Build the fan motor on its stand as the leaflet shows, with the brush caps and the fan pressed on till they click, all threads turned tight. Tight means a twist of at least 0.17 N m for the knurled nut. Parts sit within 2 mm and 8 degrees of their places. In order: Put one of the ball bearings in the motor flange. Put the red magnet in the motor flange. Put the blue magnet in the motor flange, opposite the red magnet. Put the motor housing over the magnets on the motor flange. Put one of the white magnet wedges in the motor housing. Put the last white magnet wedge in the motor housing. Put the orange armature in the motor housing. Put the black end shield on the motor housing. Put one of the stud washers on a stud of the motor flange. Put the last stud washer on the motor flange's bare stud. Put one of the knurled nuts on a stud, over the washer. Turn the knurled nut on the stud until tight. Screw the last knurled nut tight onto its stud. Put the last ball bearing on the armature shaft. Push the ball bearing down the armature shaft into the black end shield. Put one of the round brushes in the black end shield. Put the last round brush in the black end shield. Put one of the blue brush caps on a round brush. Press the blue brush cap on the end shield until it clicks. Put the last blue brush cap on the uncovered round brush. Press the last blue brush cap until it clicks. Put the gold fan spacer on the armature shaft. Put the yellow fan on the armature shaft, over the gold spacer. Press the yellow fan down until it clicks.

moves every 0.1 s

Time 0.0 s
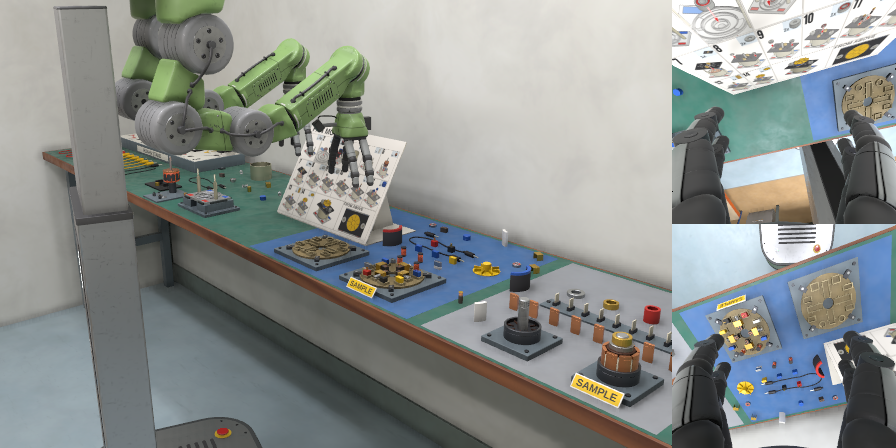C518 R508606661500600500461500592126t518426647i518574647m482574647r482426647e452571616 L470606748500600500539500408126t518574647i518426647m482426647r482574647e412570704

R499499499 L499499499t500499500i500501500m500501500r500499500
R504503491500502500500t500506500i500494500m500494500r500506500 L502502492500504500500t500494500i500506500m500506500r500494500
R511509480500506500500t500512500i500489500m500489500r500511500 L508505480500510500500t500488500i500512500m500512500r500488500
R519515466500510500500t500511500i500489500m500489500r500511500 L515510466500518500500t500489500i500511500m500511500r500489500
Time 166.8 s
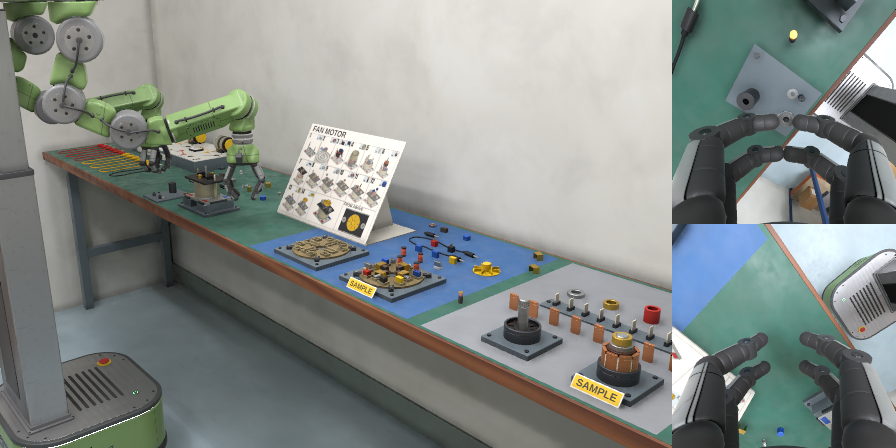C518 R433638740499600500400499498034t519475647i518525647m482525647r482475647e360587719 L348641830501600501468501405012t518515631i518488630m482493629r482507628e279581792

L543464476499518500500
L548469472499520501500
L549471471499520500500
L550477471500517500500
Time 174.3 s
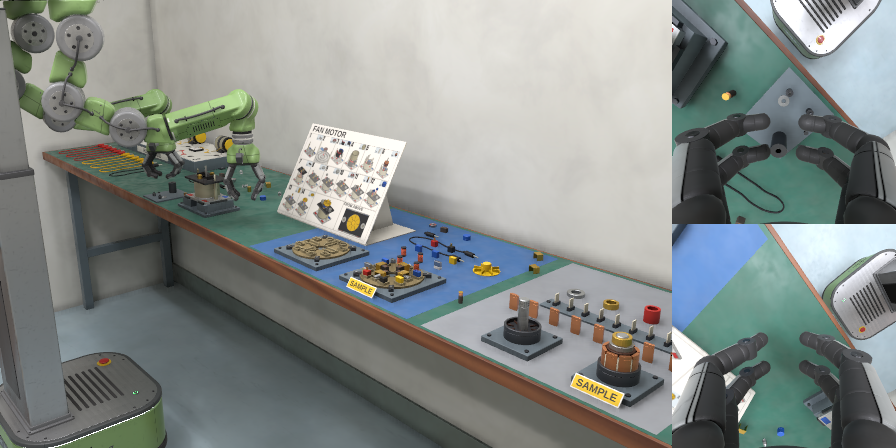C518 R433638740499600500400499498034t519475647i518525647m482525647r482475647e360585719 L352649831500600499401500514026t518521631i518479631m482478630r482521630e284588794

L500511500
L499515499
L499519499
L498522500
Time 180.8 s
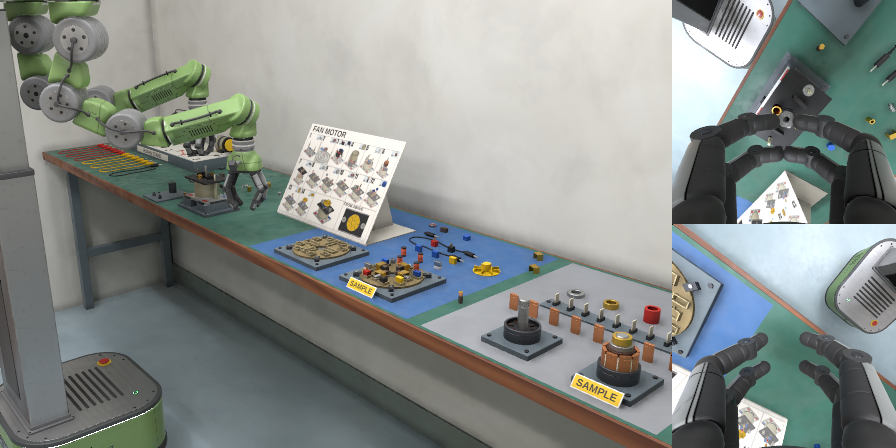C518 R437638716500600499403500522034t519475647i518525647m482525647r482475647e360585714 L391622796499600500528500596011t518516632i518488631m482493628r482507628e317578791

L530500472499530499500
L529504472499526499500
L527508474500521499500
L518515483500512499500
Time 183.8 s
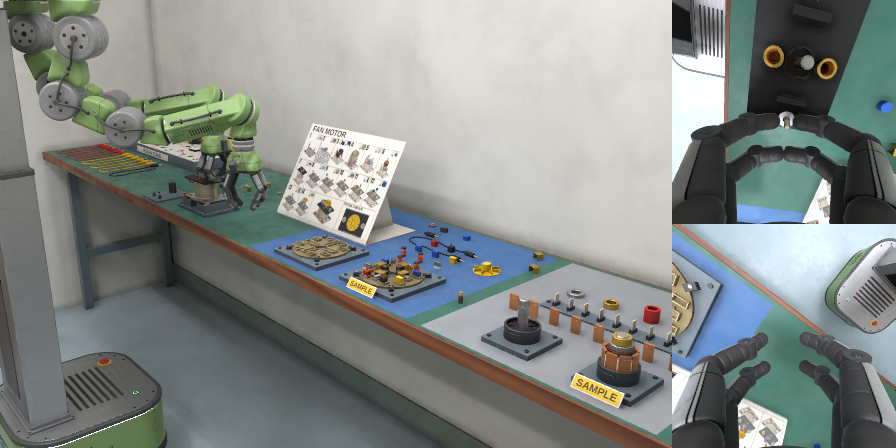C518 R437638716499600499403500522034t519475647i518525647m482525647r482475647e360584714 L406640783499600500565500576011t518516631i518488632m482493628r482507628e329581787

hold
hold
Lt500498499i500503498
Lt500499500i500500501m500501500r500499500
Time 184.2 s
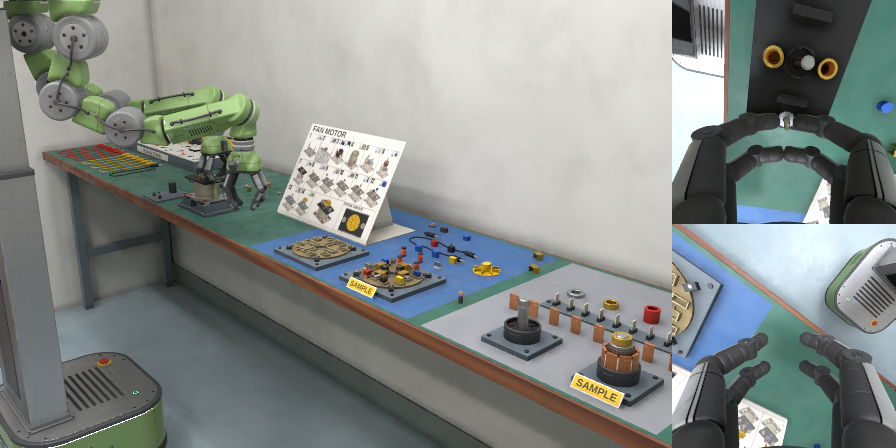C518 R437638716499600499403500522034t519475647i518525647m482525647r482475647e360584714 L406640783499600500565500576011t518516631i518488632m482493628r482507628e329581787

Lt500501500i500499500m500499500r500501500
Lt500502500i500498500m500498500r500502500
Lt500503500i500497500m500497500r500503500
Lt500505499i500493499m500491501r500509501
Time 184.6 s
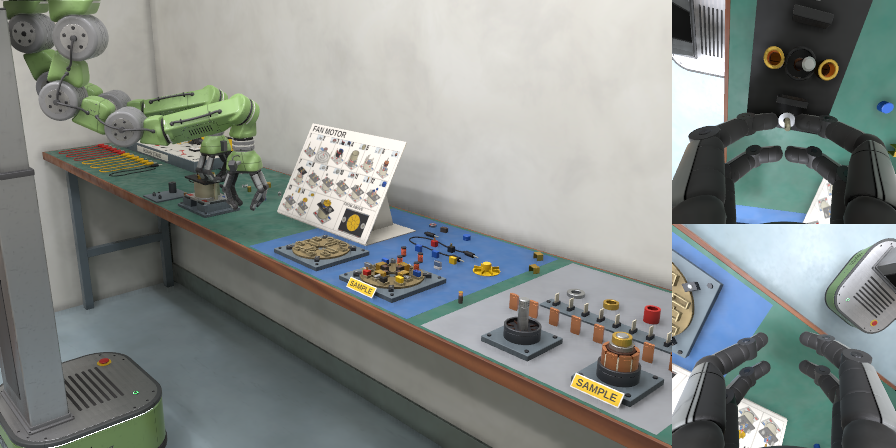C518 R437638716499600499403500522034t519475647i518525647m482525647r482475647e360584714 L405640783499600500565500576016t518518631i518486632m482491628r482510628e328581787

Lt500502500m500491502
R499499500 Lt500500499i500496499r500507502
Lt500498500m500496501
hold
hold
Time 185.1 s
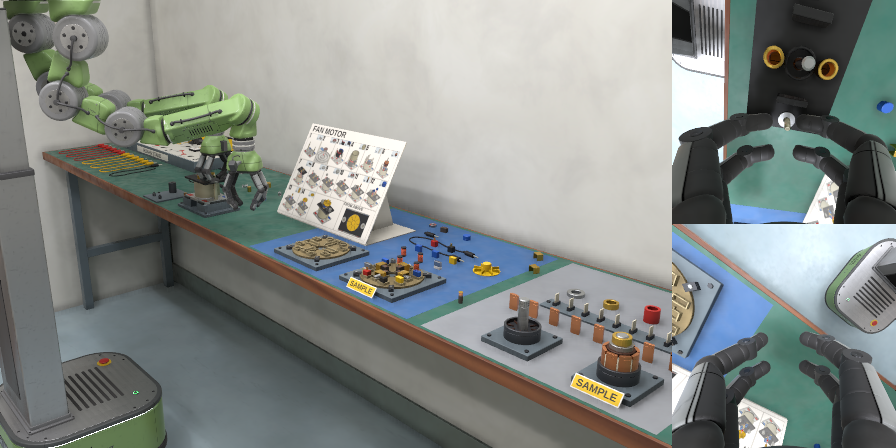C518 R437638716499600499403500522034t519475647i518525647m482525647r482475647e360584714 L406640783499600500565500576022t518519631i518481631m482482630r482518630e328581787

Li500501500
hold
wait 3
R496496511500497500500 L498488500
R492492525500493500500 L498475501t500503500i500497500m500497500r500503500
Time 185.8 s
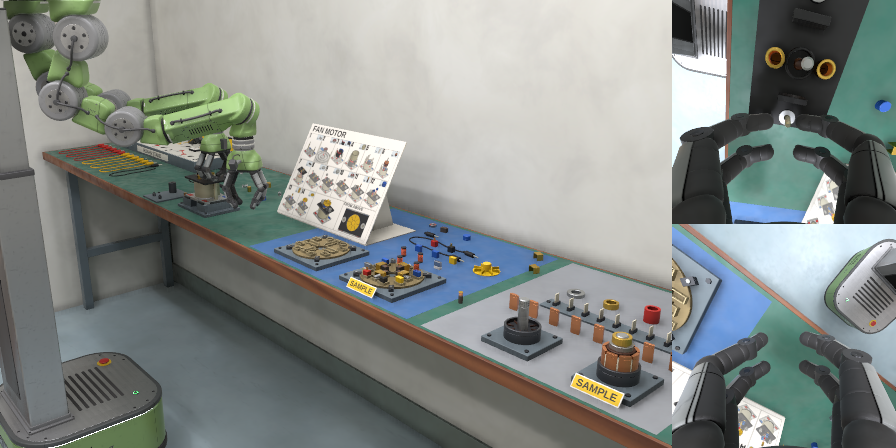C518 R436638718499600499402499521034t519475647i518525647m482525647r482475647e360584714 L405639783499600500565500576020t518518631i518482631m482482630r482518630e328581787

R488490540500489499500 L495462506500498500500t500507500i500493500m500493500r500507500
R485490550500486500500 L489458513500495500500t500506500
R484489556500484500500 L478468527500492500500
R484489557501483500500 L468483539500490500500
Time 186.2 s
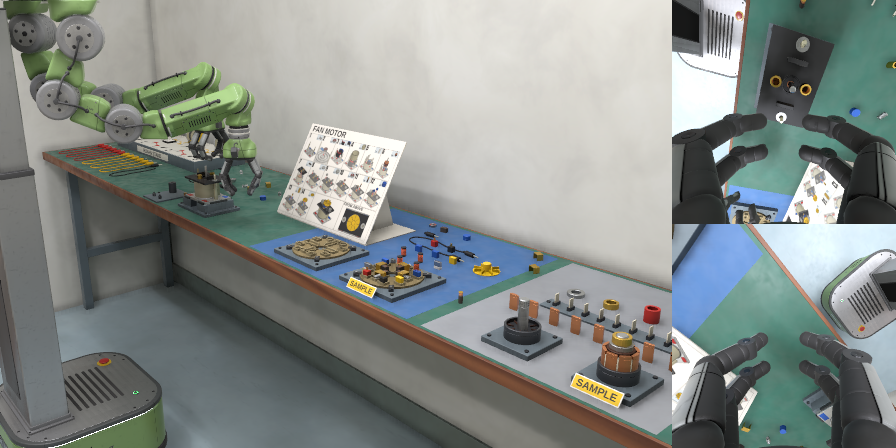C518 R430634740500600498400500499034t519475647i518525647m482525647r482475647e357583718 L399623791500600500558500581033t518525631i518475631m482475630r482524631e325577789

R484489556501482500500 L462495546500488501500
R483489556501481500500 L461499548500486501500
R479490554501481500500 L461502548500485501500
R476489552501482500500 L461504547500485501500
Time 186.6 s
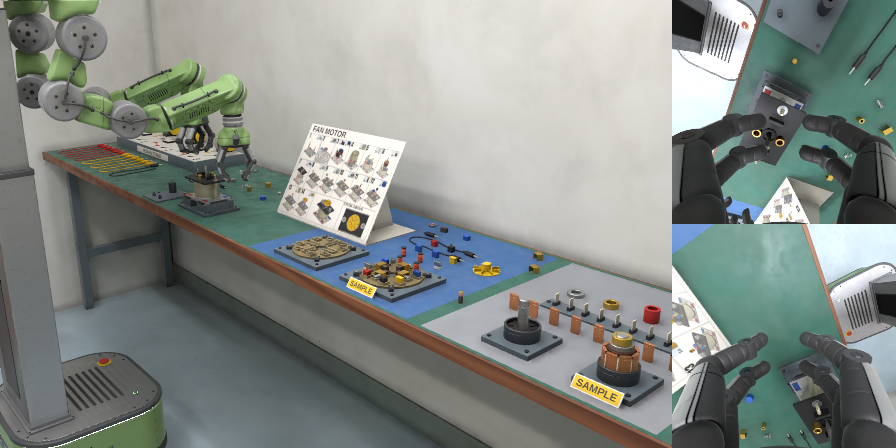C518 R423630763500600499404500472034t519475647i518525647m482525647r482475647e357581724 L384623811501600500541500591034t518525631i518475631m482475630r482525631e312580795

R471489548501484501500 L461506547500485501500
R468489543501485500500 L461508547501484501500
R472492533501488500500 L461508547501485501500
R480494522500491500500 L462508547500486501500
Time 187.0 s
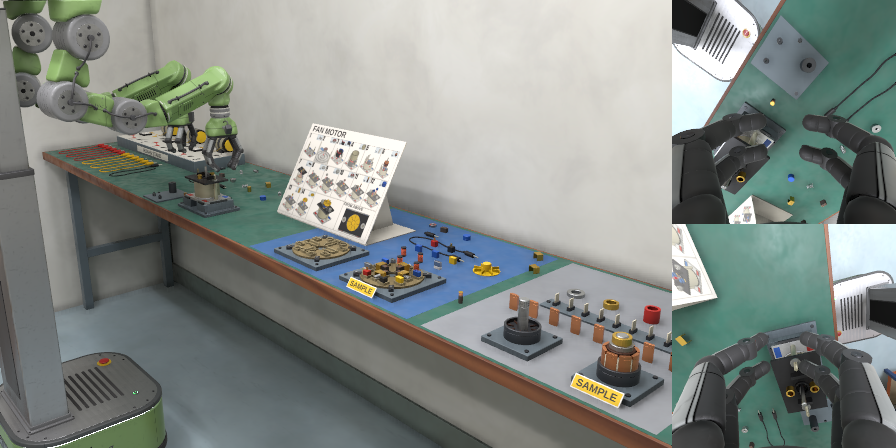C518 R411626779501600499411500454034t519475647i518525647m482525647r482475647e355579729 L368626830500600499520501598034t518525631i518475631m482475630r482525631e301582800

R490497511500495501500 L463508545500487500500
L466508543501489500500
L473507534501491501500
L481505522501493501500
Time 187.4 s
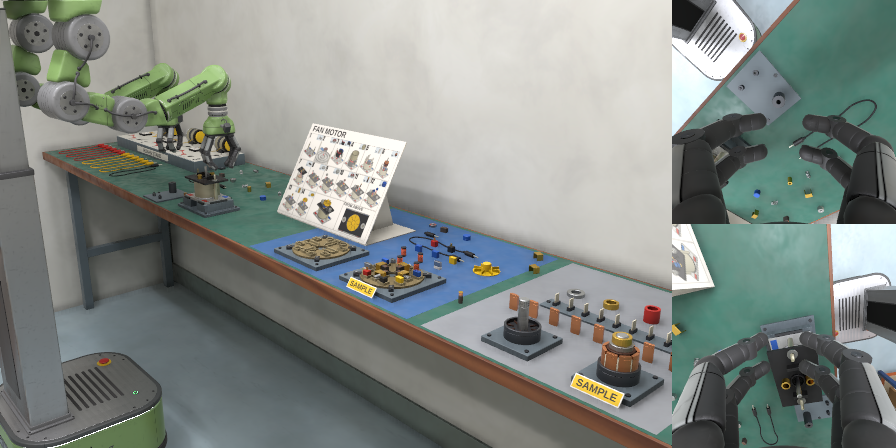C518 R409625781500600499413499451034t519475647i518525647m482525647r482475647e355578730 L355629847500600499505501600034t518525631i518475631m482475630r482525631e294584803

L490503510
R499499499
L499499500
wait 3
R500499499 L500499499
